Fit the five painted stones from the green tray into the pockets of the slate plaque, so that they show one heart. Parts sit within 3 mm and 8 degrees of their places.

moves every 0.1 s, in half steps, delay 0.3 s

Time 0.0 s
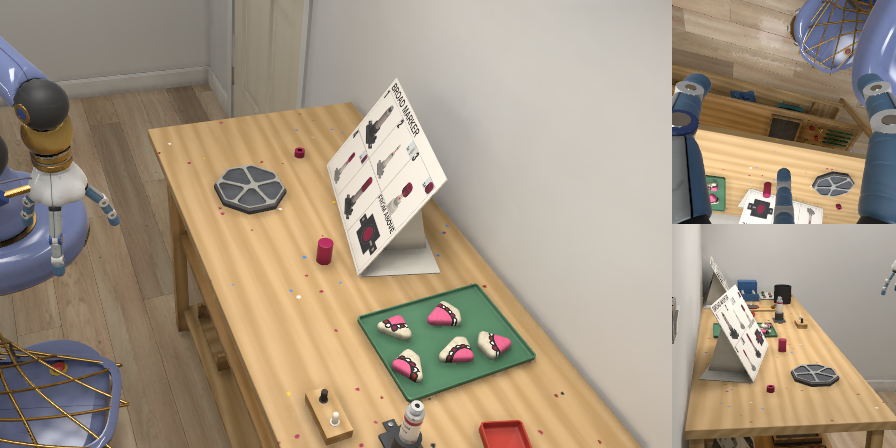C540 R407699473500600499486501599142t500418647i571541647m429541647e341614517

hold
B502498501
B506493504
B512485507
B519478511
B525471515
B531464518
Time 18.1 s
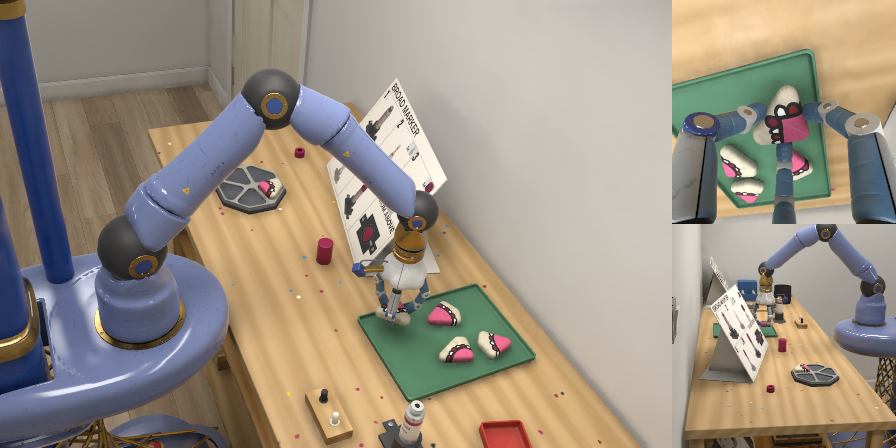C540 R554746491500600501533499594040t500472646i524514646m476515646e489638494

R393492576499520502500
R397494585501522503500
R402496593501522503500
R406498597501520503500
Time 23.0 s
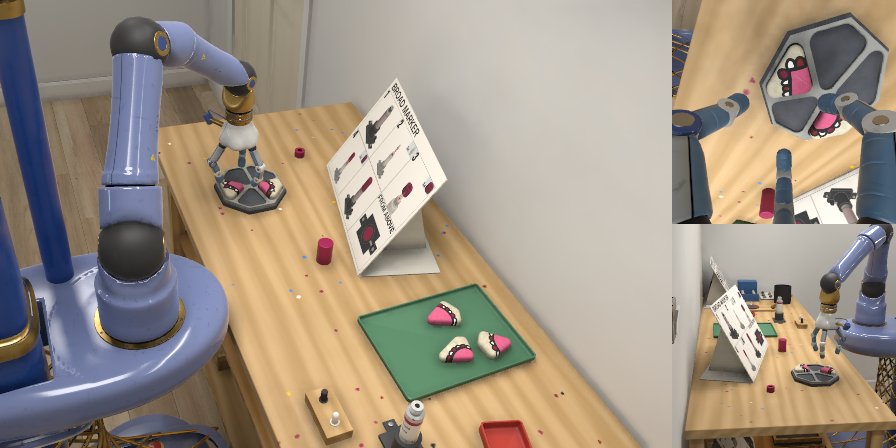C540 R469741582500600501589500546080t500452647i541524647m459524647e432634523

R579492395e536476458
R578494397e536482463
R581494396e536484467
R582494399e538490473
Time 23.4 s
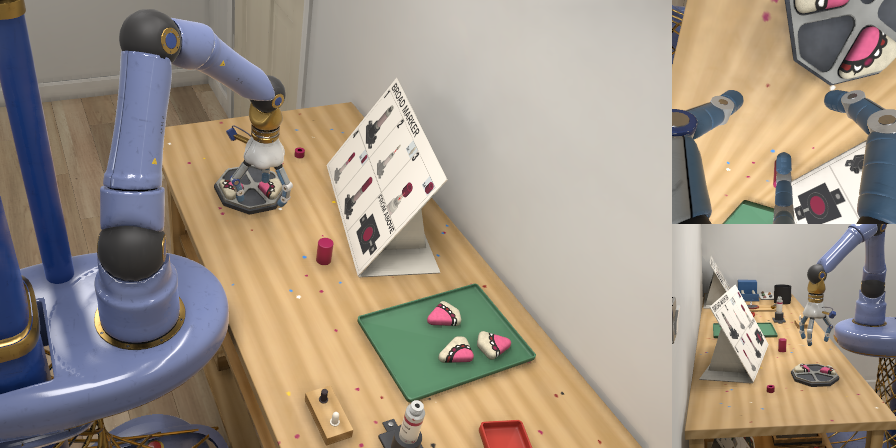C540 R485737561499600501589500546087t500448647i545526647m455526647e439627512

R583496402e539494478
R585498402e544500483
R587498406e547506489
R592498409e553512495
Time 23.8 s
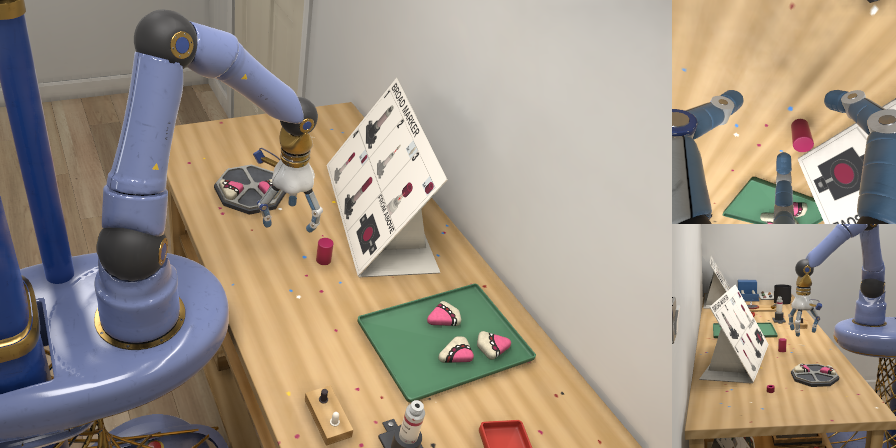C540 R502736540499600501589500546088t500448647i545526646m455526647e447623505

R598500416e560518498
R605502420e569526503
R610504432e577534505
R616506442e583544506
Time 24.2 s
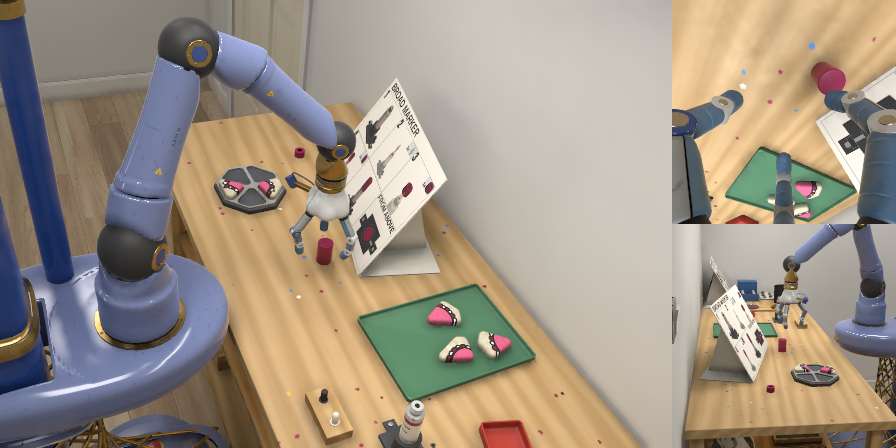C540 R520735520499600501589500546088t500448647i545526646m455526647e457624502

R621510461e587556506
R627514475499498497500e592568507
R627520487e593578500
R626528491e595588492
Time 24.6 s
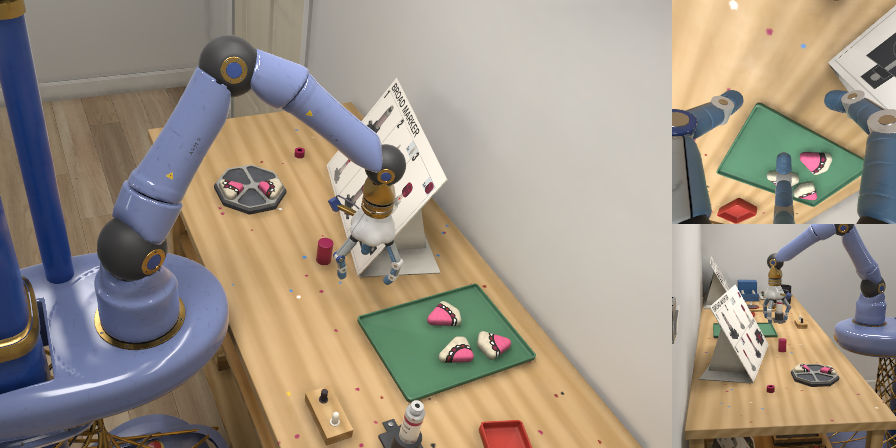C540 R540736507499600501589501546088t500448647i545526646m455526647e473631503

R615536489e586592483
R595540488
R566538488
R537528490
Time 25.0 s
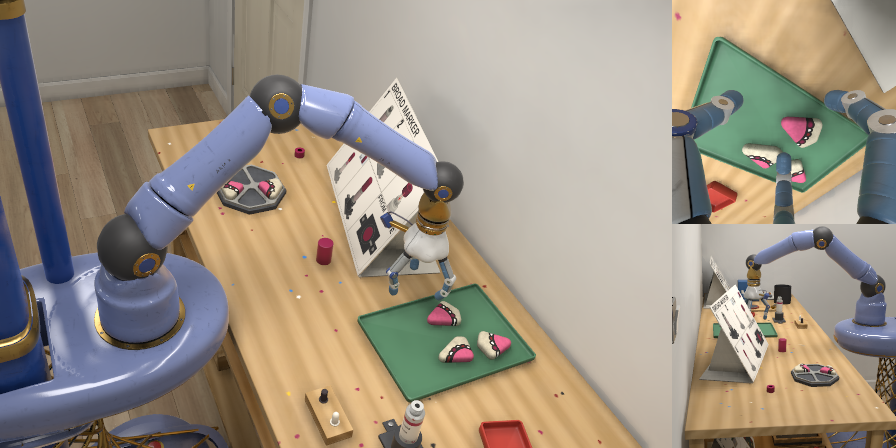C540 R569740501498600500588501547088t500448647i545526646m455526647e493648503

R514514499
hold
R502500501
hold
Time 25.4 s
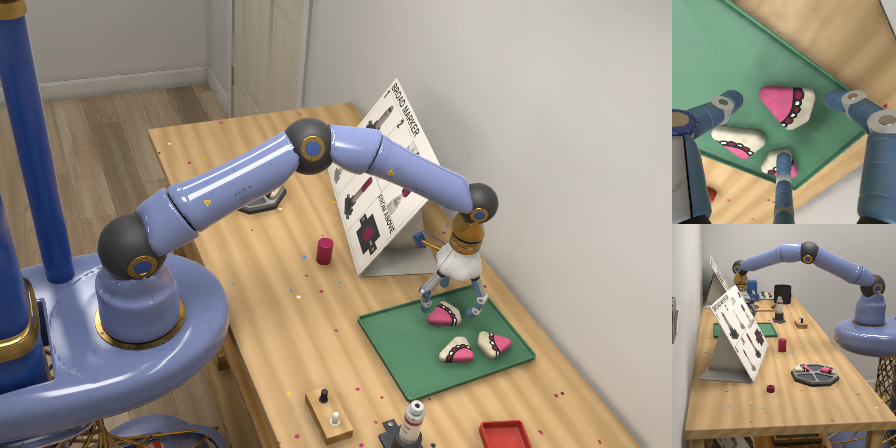C540 R583748498499600501588501547088t500448647i545526646m455526647e505662499

R500502500
R501512503500498500500
R504524505500496500500
R504534505
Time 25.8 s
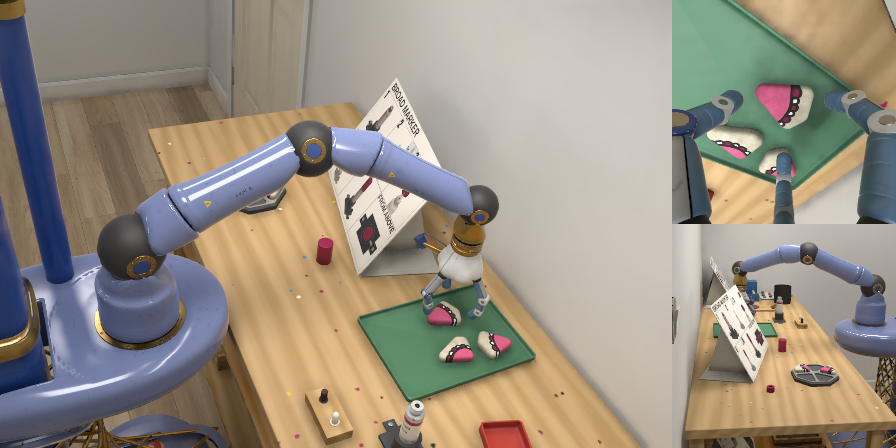C540 R584748498500600501588500547088t500448647i545526646m455526647e505663498

R504536502498498499500
R500530500
R500520500
hold
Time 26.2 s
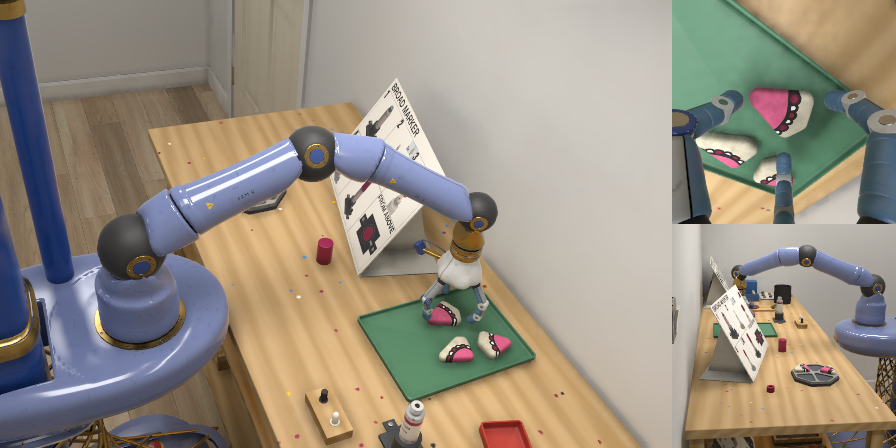C540 R585754499499600501588500548088t500448647i545526646m455526647e507665499

R500502500
hold
hold
R500502500t500505500i496498500m504498500
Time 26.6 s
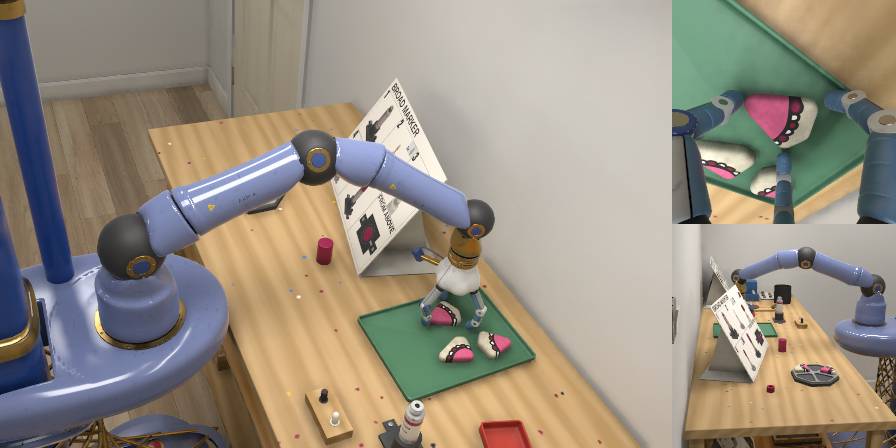C540 R585757499500600500587500549088t500448647i545526646m455526647e507667499

R500504500
Rt500505500i496498500m504498500
Rt500499500i496498500m504498500
Ri496497500m504497500
Ri496497500m504497500
Ri496498500m504498500
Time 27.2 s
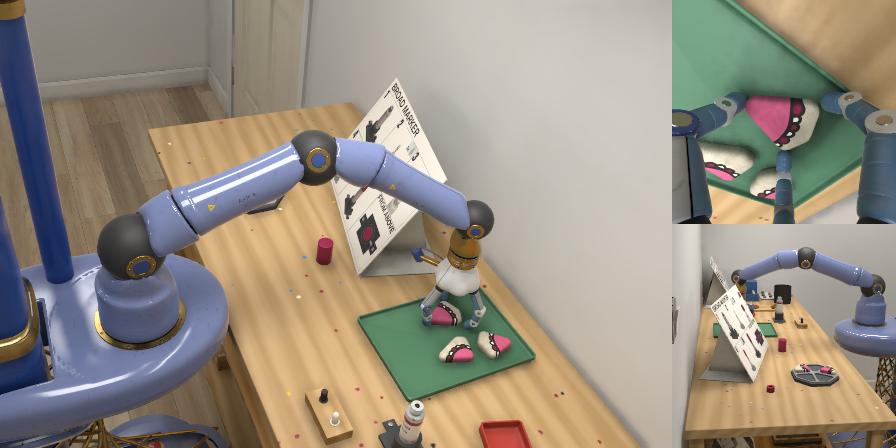C540 R585758499500600500587500549080t500452647i541524647m458524647e508668499

Ri500501500m504498500
Ri501501500m505498500
Rm501500500
Rt500505500i494496499m505497499
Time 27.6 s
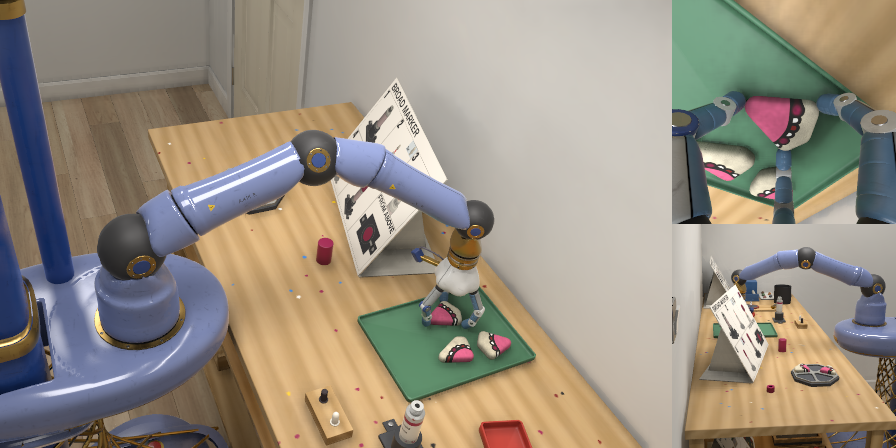C540 R585758499500600500587500549074t500450647i538522647m463521647e507668499

Rt500509499i488493498m510494498
Rt500512498i484491496m514492496
hold
R500496500
R500484500i486491497
R500464500
R497434501500496500500
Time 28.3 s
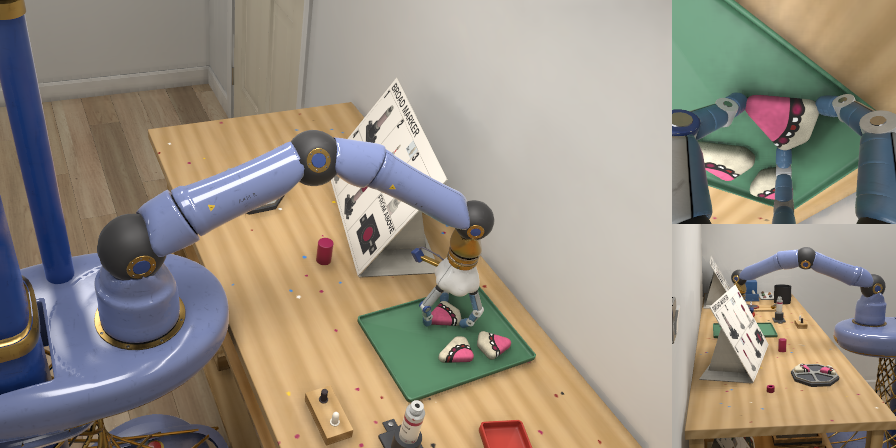C540 R585758499500600500587500549069t500453646i536522646m466519646e508668499

R487410502502492501500
R455410508502480501500
R418426513500470500500e428404520
R387448521499460502500
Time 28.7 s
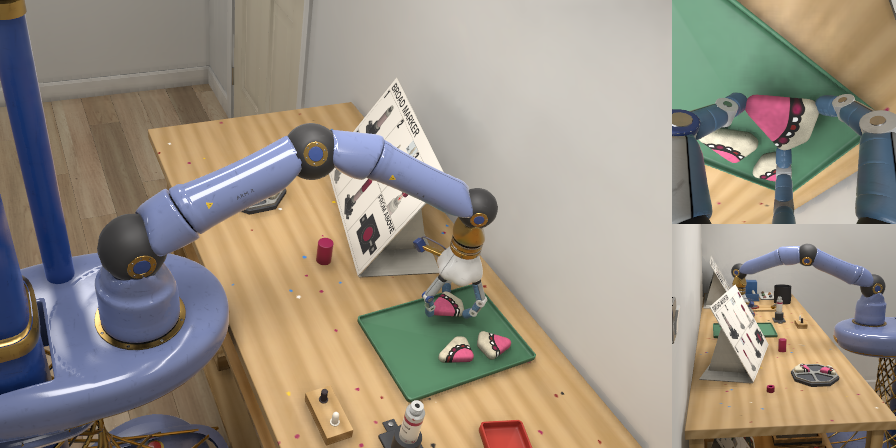C540 R584749499500600500586500550069t500453646i536521646m466519646e506664499

R370466525499456502500
R366480530499456502500
R368488538499456502500
R373492554498454504500
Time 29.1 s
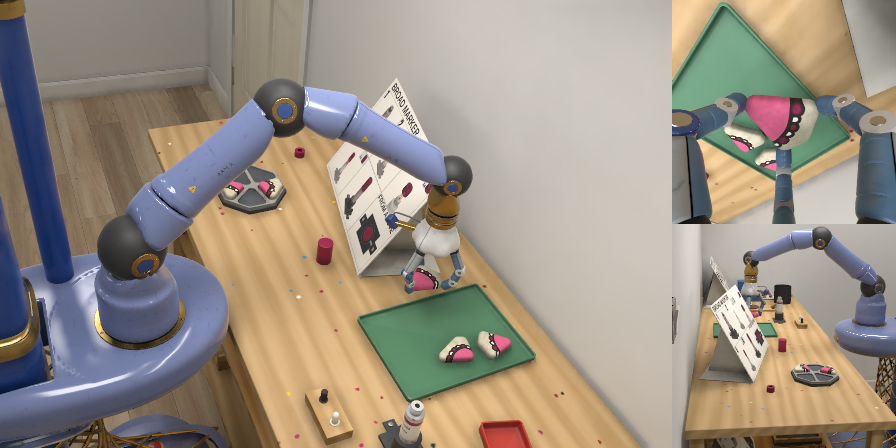C540 R567735502500600501573499569069t500453646i536521646m466519646e493646501

R377496568498454504500
R384498580498454504500
R393502588501454503500e441478504
R402504597501454503500
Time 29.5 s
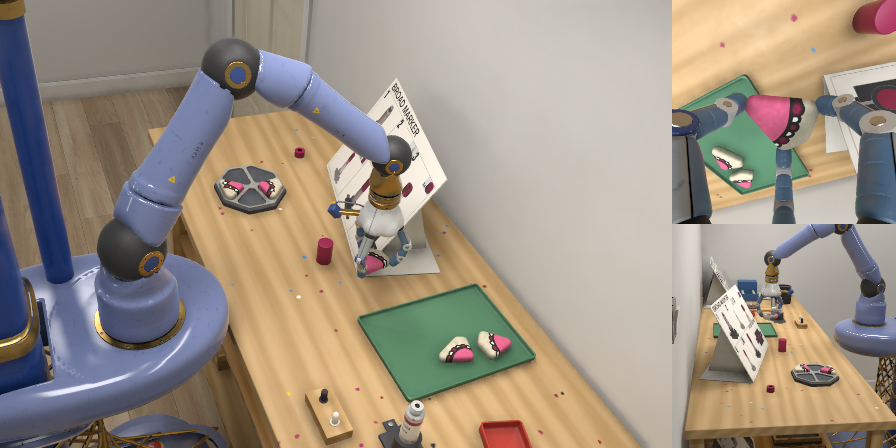C540 R540732512501600501547499588069t500453646i536521646m466519646e472629499

R406504602499456502500
R413504603499456502500
R415506606501456503500
R419506613502454501500
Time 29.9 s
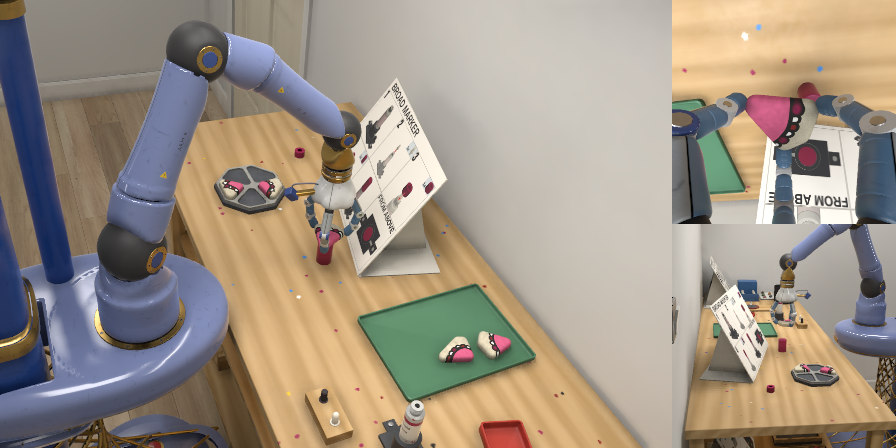C540 R518733530500600501516499599069t500453646i536521646m466519646e459624499

R423506613500454500500m513494497
R425508614500454500500e481522549
R424510616502456501500e480528553
R424512616502456501500e482532554
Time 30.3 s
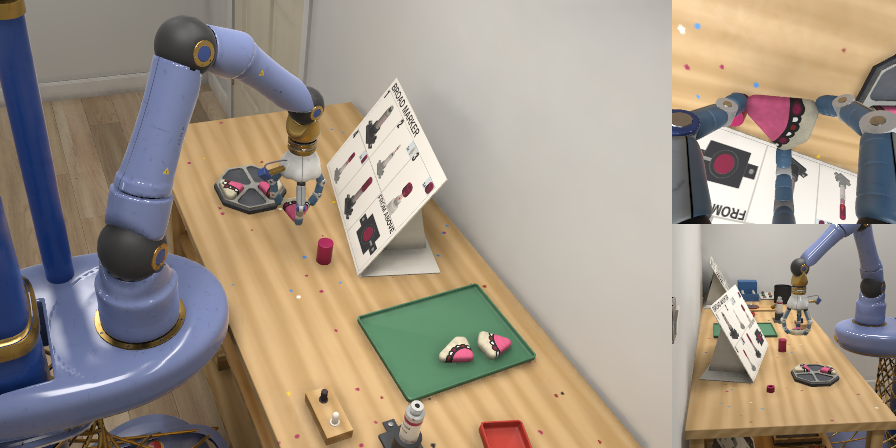C540 R501734553500600500484500599069t500453646i536521646m466519646e454624504

R426512612502456501500e486538556
R426516612502454501500e485544558
R425520609503456499500
R429524602503458499500
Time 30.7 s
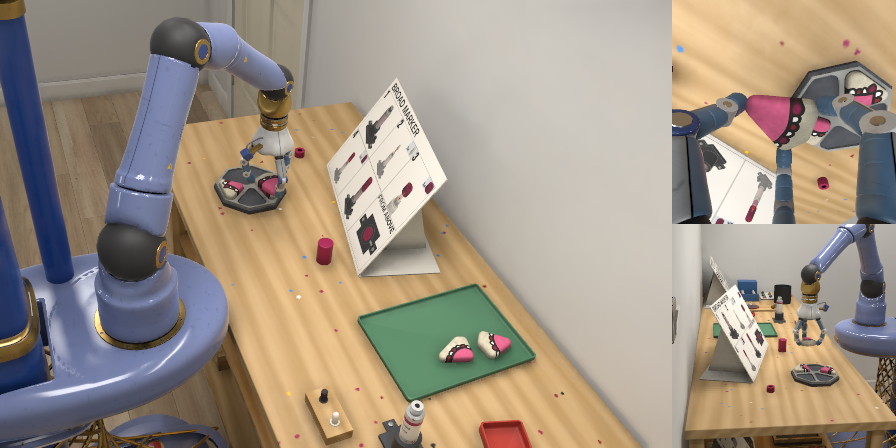C540 R485736577500600500454500589069t500453646i537521646m467519646e450630515

R435528590502460501500
R454528564502470501500
R474522536503480499500
R490510515
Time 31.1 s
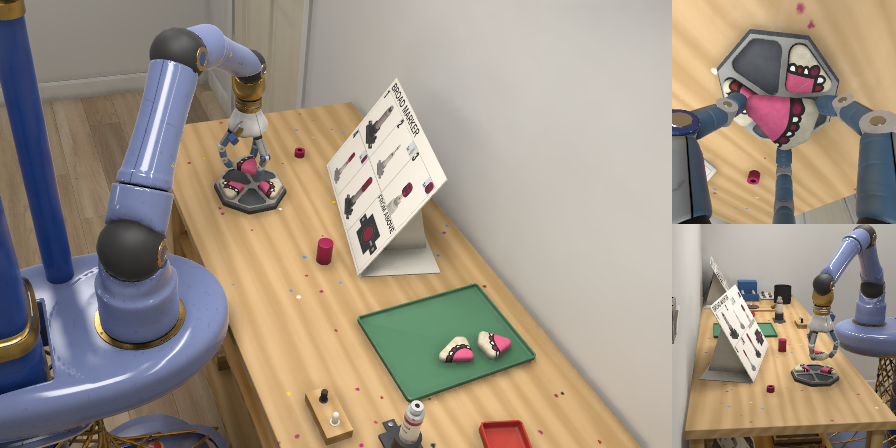C540 R469741599500600500428500570069t500453646i537521646m467519646e446640528

R497504505
R500498500502500501500
hold
R501500498
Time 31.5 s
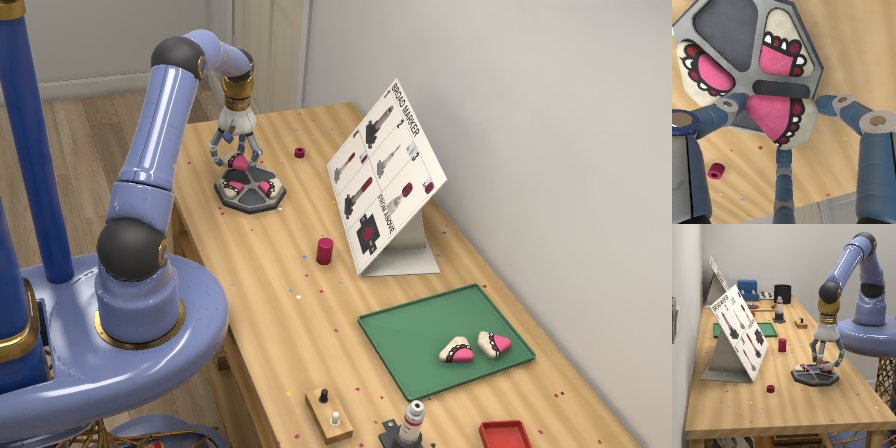C540 R464745605500600500420500560069t500453646i537521646m467519646e445647534

R503510499
R504520497
R504528497
R502532496
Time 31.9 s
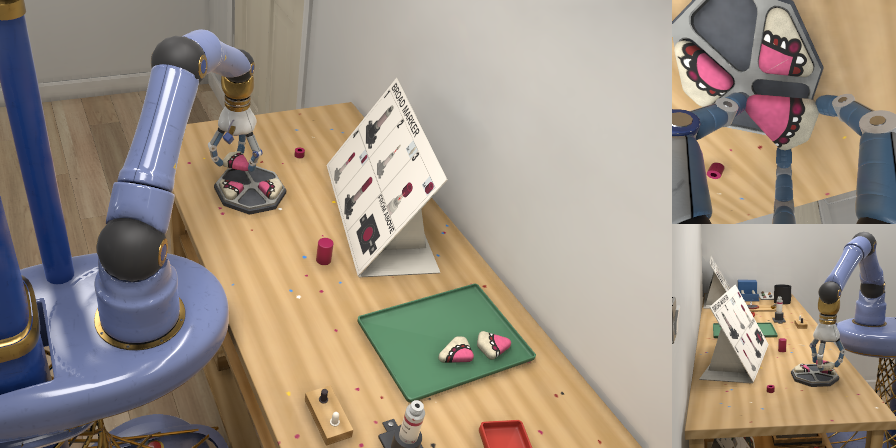C540 R464745605500600501420499560069t500453646i537521646m467519646e445647534

R501528498
R501522498
R500514500500500500500
R500508500
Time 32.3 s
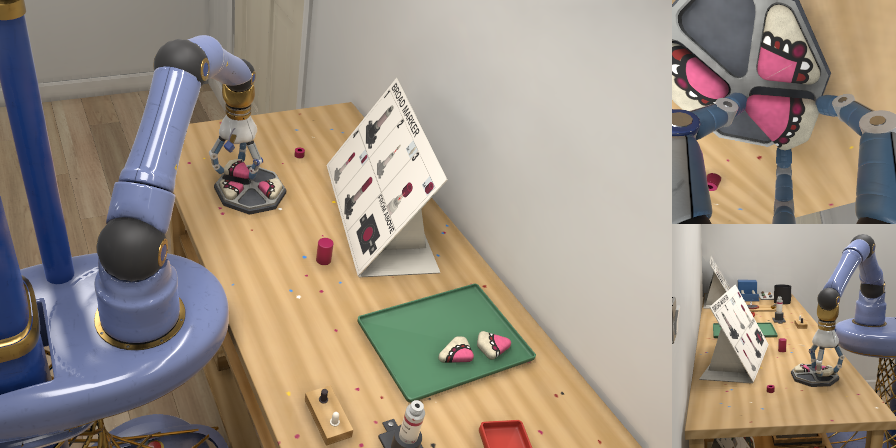C540 R464752605499600500420499560069t500453646i537521646m467519646e446649535

hold
hold
hold
hold
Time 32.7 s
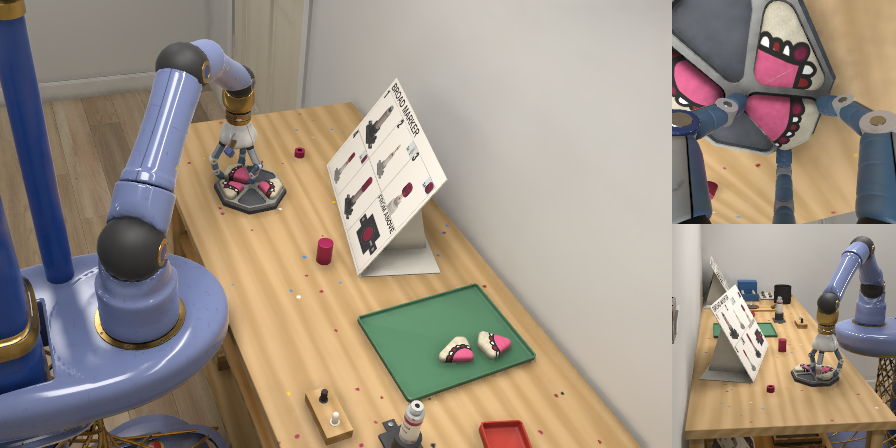C540 R464754605499600500420499560069t500453646i537521646m467519646e446651536

R500500500t500508499i489493497m510496497
R500502500t500503500i496498500m504499500
Rt500499500i501500500m499500500
R499496497t500499500i501501500m499500500
R499484497t500498500i502501500m499501500
R501466498t500498500i502501500m498501500
R506446494t500494500i507504500m490506500
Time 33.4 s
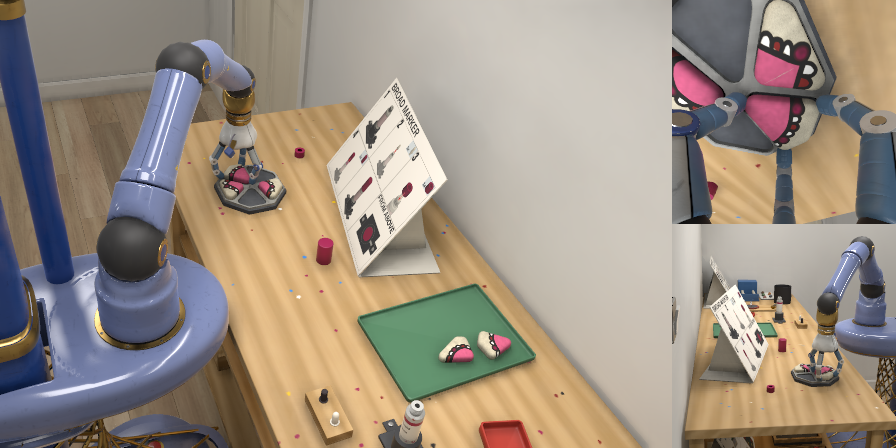C540 R465755605499600500420499560071t500452647i537522647m466520647e446651536

R515434481t500489500i511506500m485508500
R538442450t500492500e506452460
R561460421499498502500t500497500m493504500e516446450
R575474404
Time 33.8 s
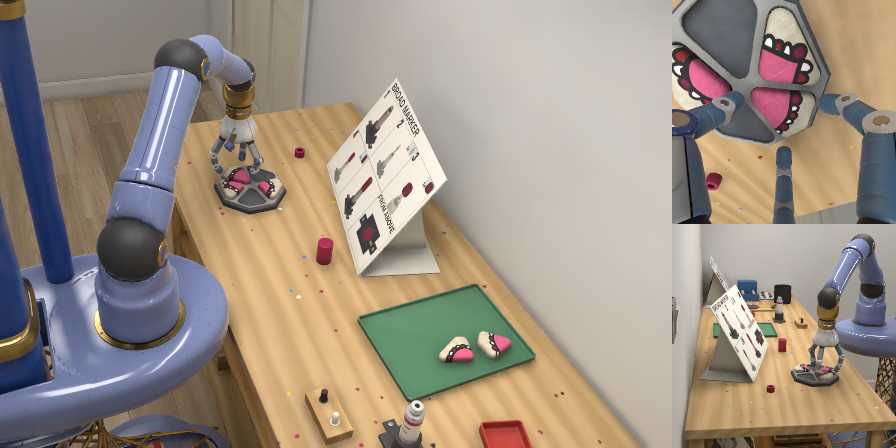C540 R465750605499600501420499560075t500450646i539523647m464521647e446648534

R580480398498498499500m499501500
R582484394498498499500
R584486391497496501500
R583490393
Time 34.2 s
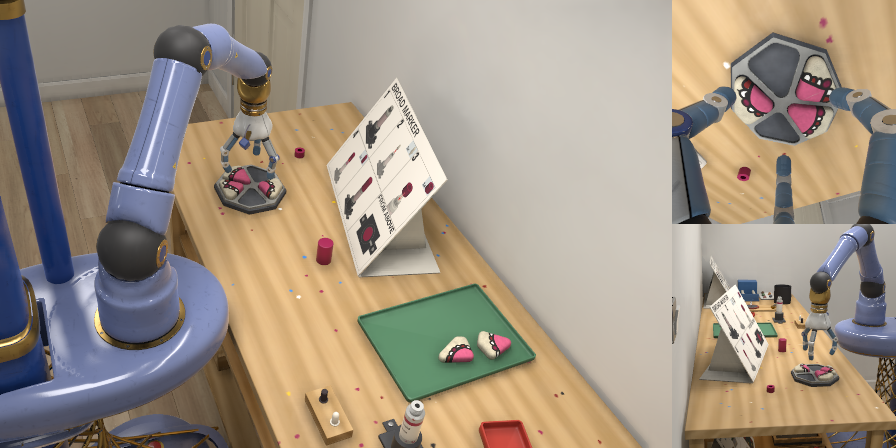C540 R476739591499600501420499559099t500441647i549528647m451528647e449637524

R582492394498498499500
R579494395498498499500
R579494395e522484460
R582494394497498501500e524490463
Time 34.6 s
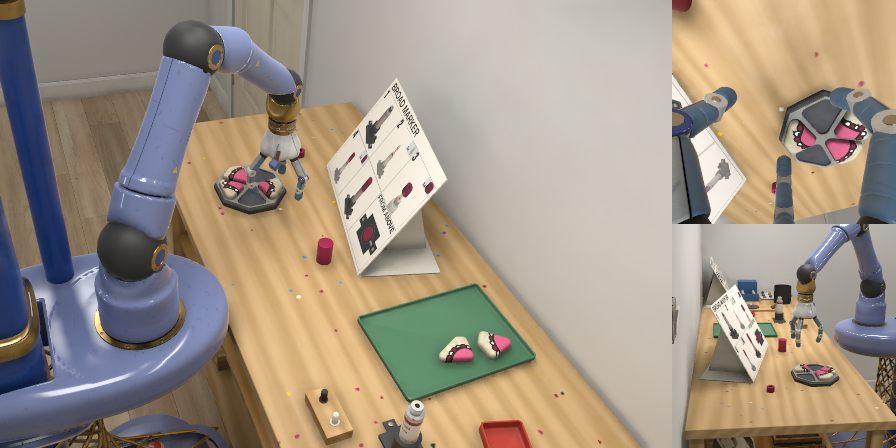C540 R493736569499600501418499558099t500442647i549529647m450529647e456629511

R584494395e528494465
R586496396500496500500e531498467
R586496396
R586498399498498499500
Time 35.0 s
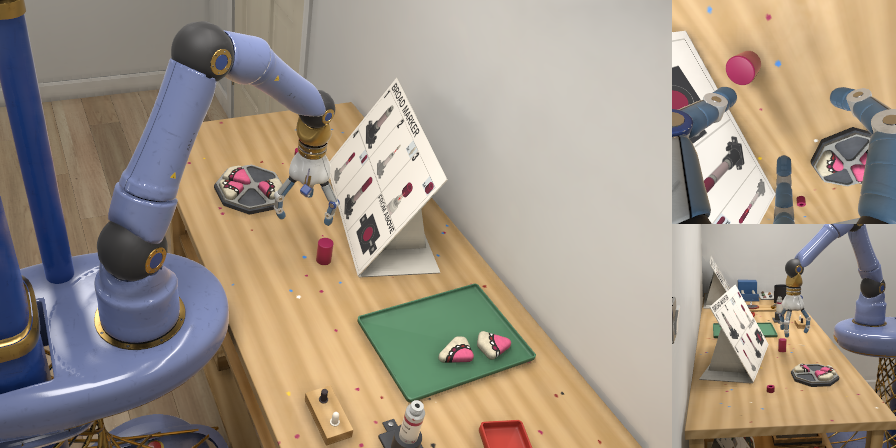C540 R510735547499600501417499556099t500442647i549529647m450529647e461625501

R590498401498498499500
R591500404
R594502403498498499500
R596504406498498499500
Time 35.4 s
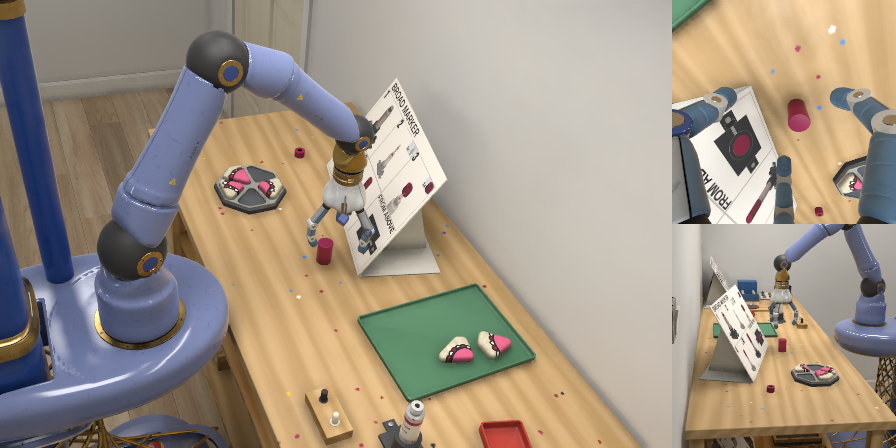C540 R528734525499600501416499555099t500442647i549529647m450529647e469625495

R600508411498498499500
R605512416499498497500e570546481
R608516422499496497500e574558481
R609522429e579570477
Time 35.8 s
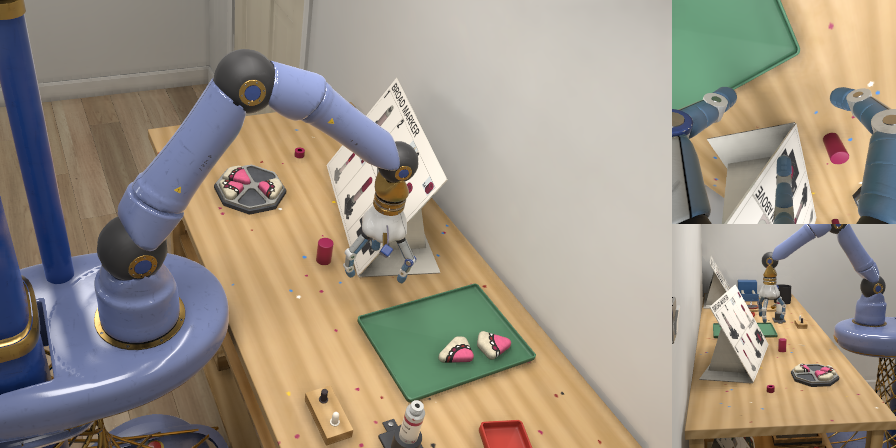C540 R548735506499600500415499553099t500442647i549529647m450529647e480630489

R608530431501498498500e580580470
R598538437501498498500
R582542444499498497500
R557538462499498497500
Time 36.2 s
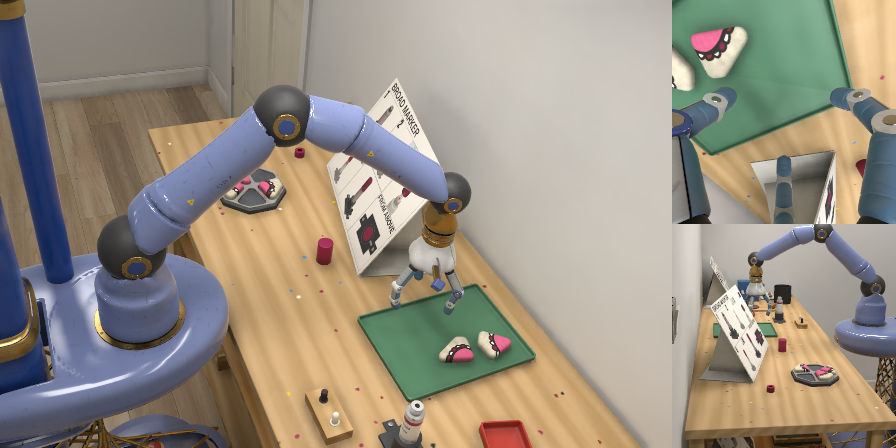C540 R570738489498600500414499551099t500442647i549529647m450529647e496642485

R533530477
R515516492
R505504498
hold
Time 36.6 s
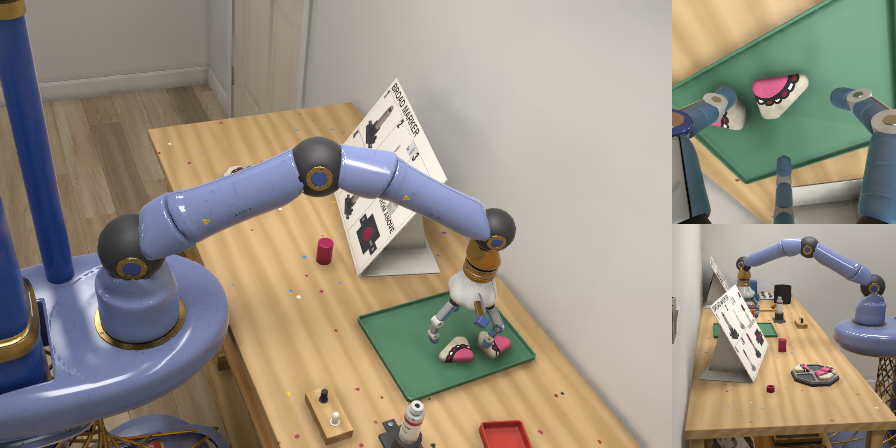C540 R587746477498600500414498550099t500442647i549529647m450529647e510659478

hold
hold
hold
R499512497501502498500i501501500m499501500
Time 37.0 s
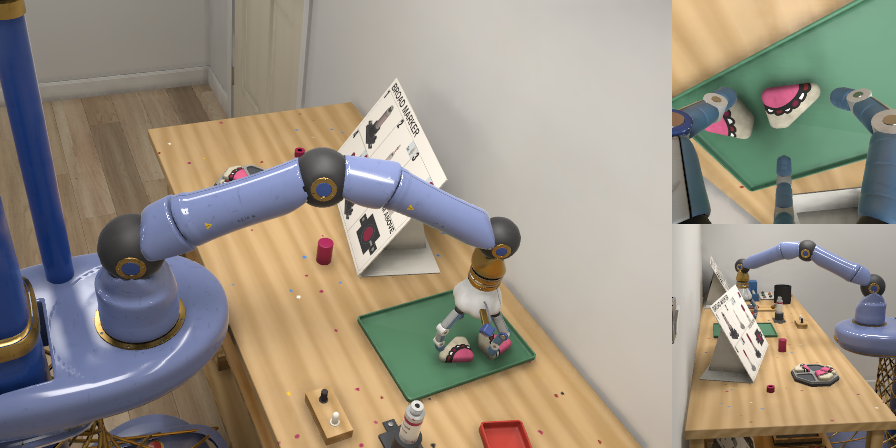C540 R589748476499600501413499550099t500442647i549529647m450529647e511662477

R499526497501504498500
R499536497
R500536500
R500528500
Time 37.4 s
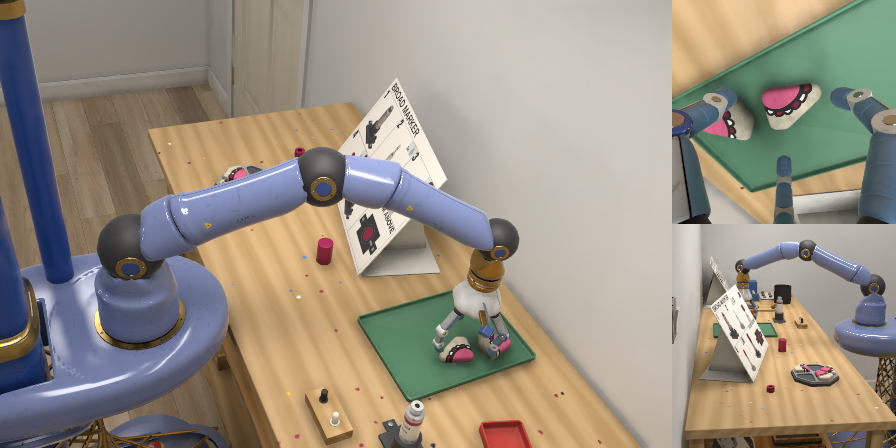C540 R589750475500600501414499551100t500442647i550529647m450529647e511662477

R500518500
R500510500
hold
hold
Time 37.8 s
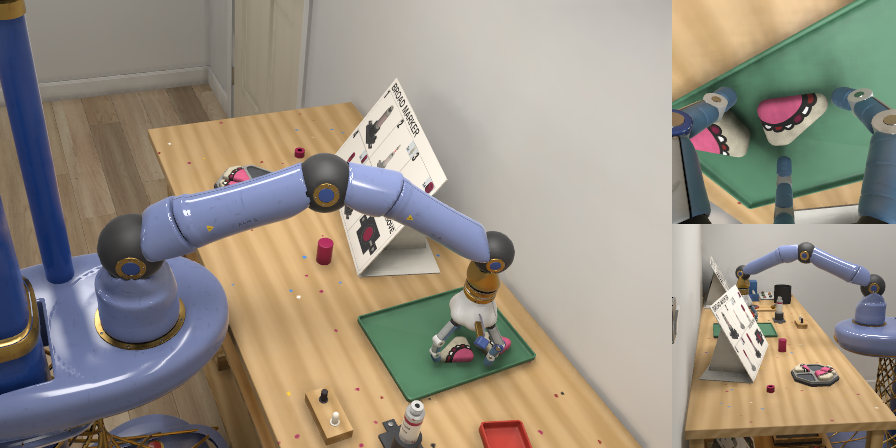C540 R589756475500600501414499552100t500442647i550529647m450529647e512664477

hold
R500502500t500505500i496497500m504497500
R500504500
Ri496497500
Rt500502500i499500500m504498500
Rm504498500
